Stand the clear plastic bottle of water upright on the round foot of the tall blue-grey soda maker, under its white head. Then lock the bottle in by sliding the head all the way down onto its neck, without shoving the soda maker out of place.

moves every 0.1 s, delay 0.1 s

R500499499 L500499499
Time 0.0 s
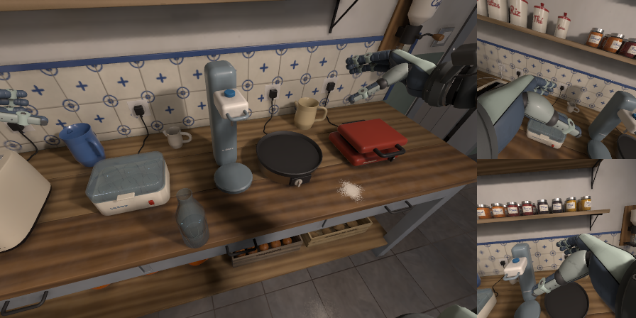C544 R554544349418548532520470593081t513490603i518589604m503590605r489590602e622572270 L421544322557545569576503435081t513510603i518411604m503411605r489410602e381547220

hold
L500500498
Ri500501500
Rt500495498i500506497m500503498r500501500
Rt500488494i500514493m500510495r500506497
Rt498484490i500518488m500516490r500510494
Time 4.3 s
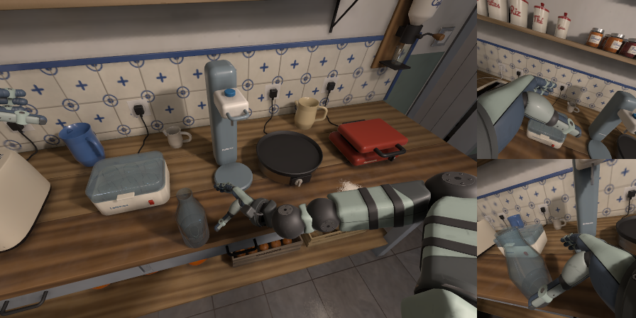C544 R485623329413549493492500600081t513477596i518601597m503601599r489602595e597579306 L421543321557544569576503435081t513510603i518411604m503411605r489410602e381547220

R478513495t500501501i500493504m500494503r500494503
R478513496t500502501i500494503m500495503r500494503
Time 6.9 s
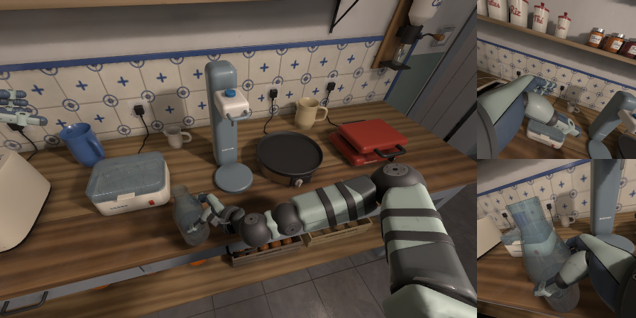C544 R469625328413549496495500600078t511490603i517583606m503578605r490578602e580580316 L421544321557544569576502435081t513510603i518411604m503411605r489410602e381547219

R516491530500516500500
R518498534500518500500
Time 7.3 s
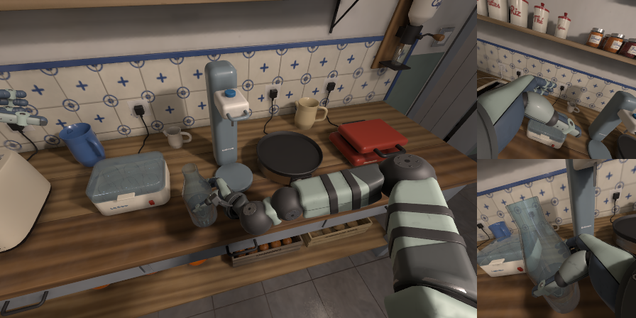C544 R475622343414549517519500598079t512489603i517583606m503578605r490578602e579578316 L421544321557544569576503435081t513510603i518411604m503411605r489410602e381547219

R517502533500518500500e492507503
R518501534500519500500e490511504
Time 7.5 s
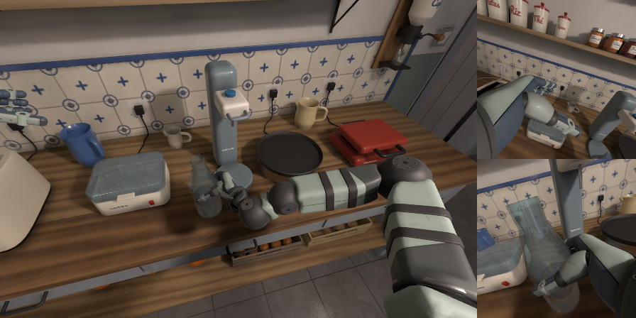C544 R479622350417549528532500595079t512489603i517583606m503578605r490578602e578580316 L421544321557544569576502435081t513510603i518411604m503411605r489410602e381547219

R517501534500519500500e488516505
R517501534500518500500e487519502
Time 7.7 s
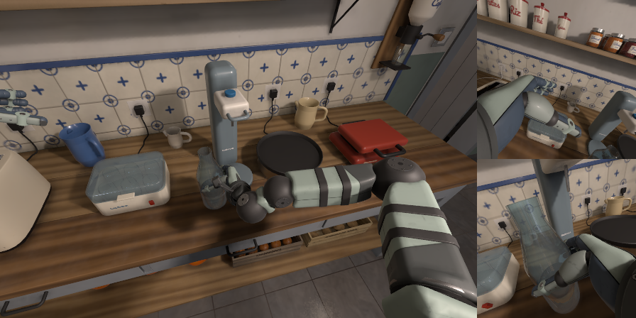C544 R482623356421549537542500591079t512489603i517583606m503578605r490578602e577581317 L421544321557544569576503435081t513510603i518411604m503411605r489410602e381547219

R515501530500517500500
R514501526500515500500
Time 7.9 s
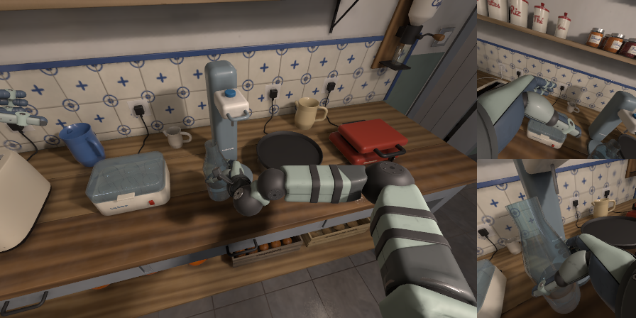C544 R485623364426549547554500584079t512489603i517583606m503578605r490578602e574585317 L421544321557544569576503435081t513510603i518411604m503411605r489410602e381547219

R510500518500511500500
R507499510500506500500
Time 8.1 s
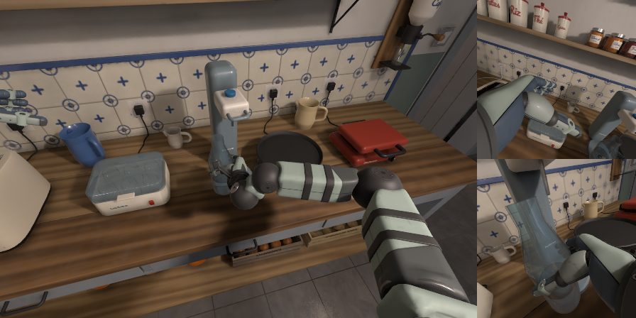C544 R489624372433549556565500576079t512489603i517583606m503578605r490578602e571590318 L421544321557544569576502435081t513510603i518411604m503411605r489410602e381547219

R504499504500503500500
hold
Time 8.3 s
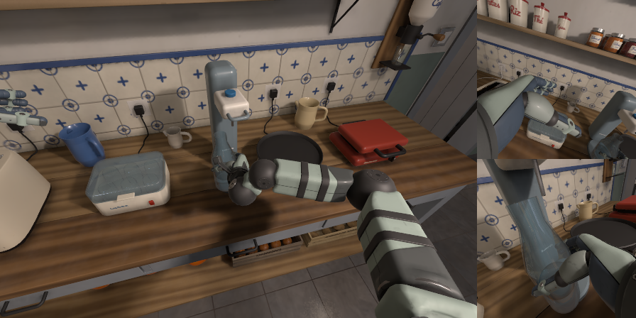C544 R490624374435549558567500574079t512489603i517583606m503578605r490578602e570590318 L422544321557544569576502435081t513510603i518411604m503411605r489410602e381547219

hold
hold
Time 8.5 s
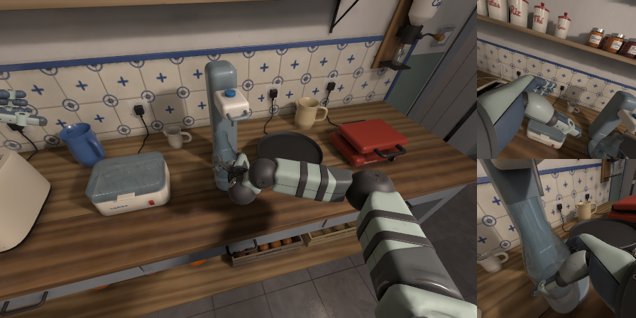C544 R490624374436549559568500574079t512489603i517583606m503578605r490578602e570591318 L421544321557544569576503435081t513510603i518411604m503411605r489410602e381547219

hold
Rt503516503i499494501
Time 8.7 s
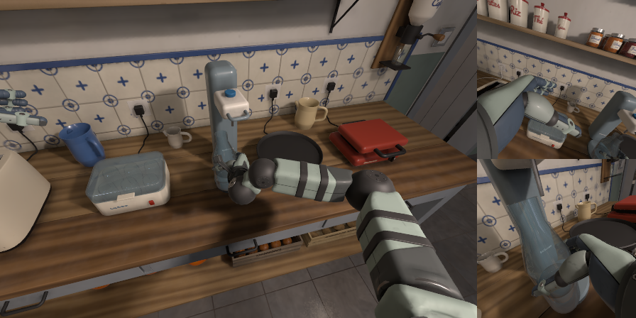C544 R490624374436549559568500574079t512489603i517583606m503578605r490578602e570591318 L421544321557544569576503435081t513510603i518411604m503411605r489410602e381547219

R501497498
R501496497
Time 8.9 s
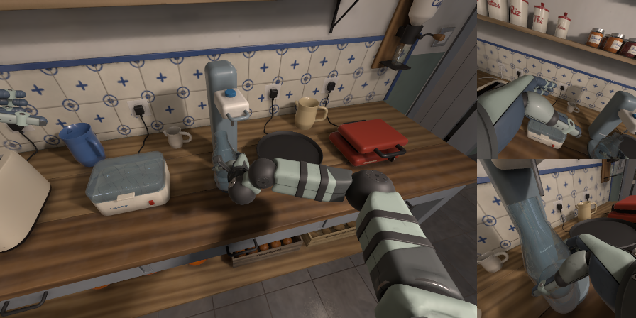C544 R490624374436549559568500574079t512490603i517583606m503578605r490578602e570591318 L421544321557544569576502435081t513510603i518411604m503411605r489410602e381547219

hold
hold
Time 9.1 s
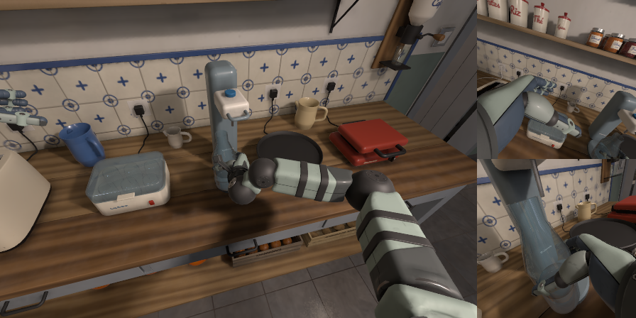C544 R490624374436549559568500574078t513490603i517583606m503578605r490578602e570591318 L421544321557544569576502435081t513510603i518411604m503411605r489410602e381547219

hold
R503500501501500501500
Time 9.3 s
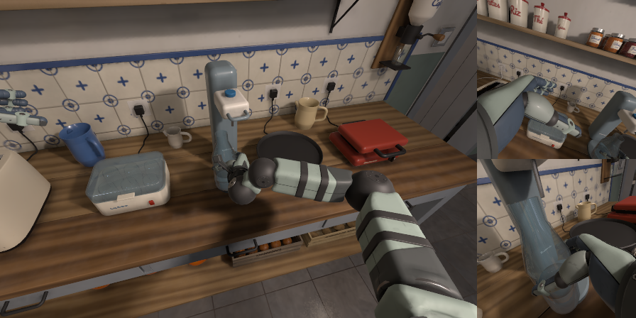C544 R490623374436549559568500574078t513490603i517583606m503578605r490578602e570591318 L421544321557544569576503435081t513510603i518411604m503411605r489410602e381547219

R506501505502500502500
R509502509502500503500
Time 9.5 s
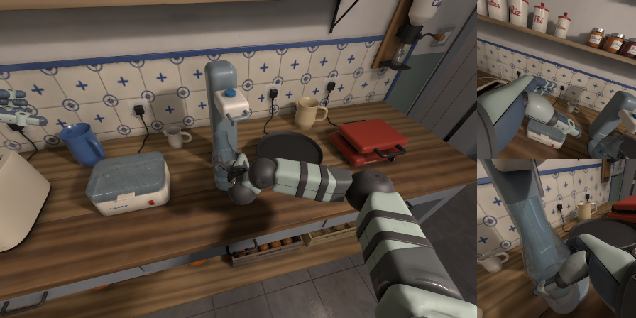C544 R490624375435548560568500574078t513490603i516583606m503578605r490578602e571588318 L421544321557544569576502435081t513510603i518411604m503411605r489410602e381547219

R512503512503500503500
R512501513503500502500
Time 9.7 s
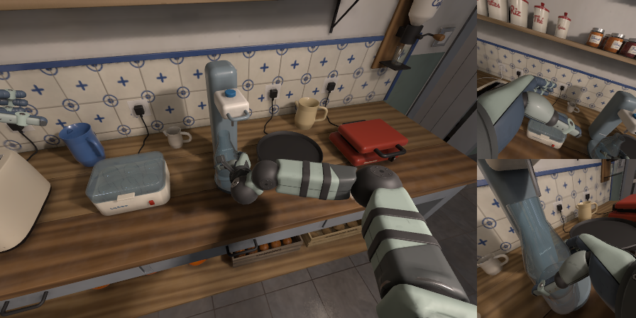C544 R491625376435546560568500574078t513490603i516583606m503578605r490578602e572586318 L422544321557544569576502435081t513510603i518411604m503411605r489410602e381547219

R511500514
R509499514500500501500
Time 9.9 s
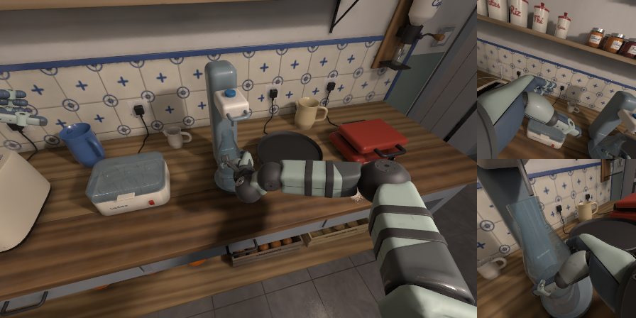C544 R494625380434544561568499574078t513490603i516583606m503578605r490578602e574582318 L421544321557544569576503435081t513510603i518411604m503411605r489410602e381547219

R508499512
R506500508
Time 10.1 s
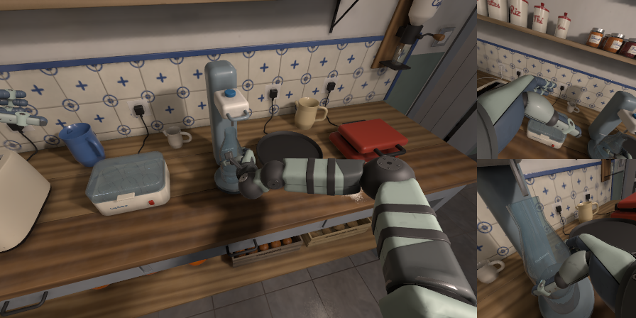C544 R496626384434543561568500574078t513490603i516583606m503578605r490578602e574580318 L421544321557544569576503435081t513510603i518411604m503411605r489410602e381547219

R503503503
R501503500
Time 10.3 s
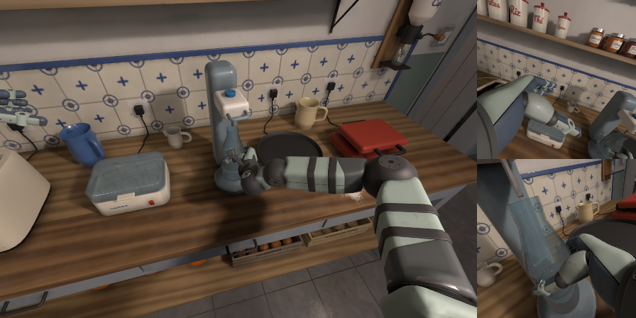C544 R497626385434543561568500574078t513490603i516583606m503578605r490578602e575580317 L421544321557544569576503435081t513510603i518411604m503411605r489410602e381547219

R501503499
Rt501515503
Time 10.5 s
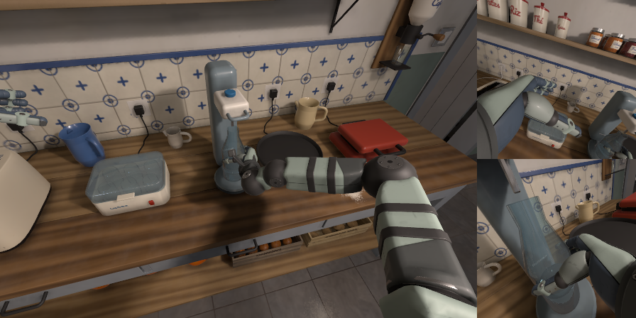C544 R497627386434543561568500574078t513490603i516583606m503578605r490578602e574580318 L421544321557544569576503435081t513510603i518411604m503411605r489410602e381547219

hold
hold
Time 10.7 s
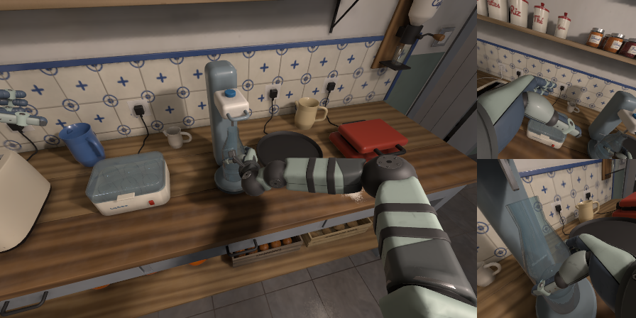C544 R497628386434543561568500574078t513490603i517583606m503578605r490578602e574580318 L421544321557544569576503435081t513510603i518411604m503411605r489410602e381547219

R501501499t500511503i500496501m500496500
R501502499t500504501i500499500m500499500
